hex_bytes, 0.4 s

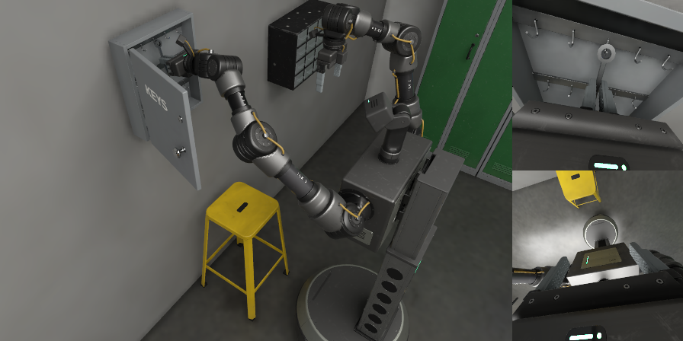R 237 707 1161, 0 100 0, 59 0 81, 110. L -307 659 1213, -79 21 57, 59 0 81, 8. Camera 2110, 0 70 72, 100 0 0

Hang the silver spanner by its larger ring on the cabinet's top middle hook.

8008008008008008000007D780586C800800800FD6
